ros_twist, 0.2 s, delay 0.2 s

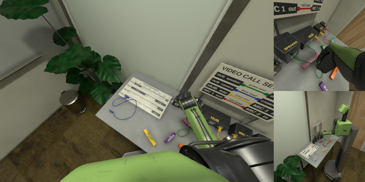R 313 -377 127, 13 7 -99, -56 -81 -14, 1, tips 16 42 121, 23 58 124, 6 57 123, -10 40 64. Base. Head -9 57. Camera 119 -11 845, 53 -8 -84, -15 -99 0

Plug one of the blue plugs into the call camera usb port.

twist: {linear: {x: 0.000, y: 0.000, z: 0.000}, angular: {x: 0.00, y: 0.00, z: 0.00}}
gripper: {position: 0.015}
thumb: {thumb_x: 0.000, thumb_y: 0.000, thumb_z: 0.000}
index: {index_x: 0.000, index_y: 0.000, index_z: 0.000}
middle: {middle_x: 0.000, middle_y: 0.000, middle_z: 0.000}
ring: {ring_x: 0.000, ring_y: 0.000, ring_z: 0.000}
cmd_vel: {linear: {x: 0.000, y: 0.000}, angular: {z: 0.00}}
head: {pan: 0.00, tilt: 0.00}
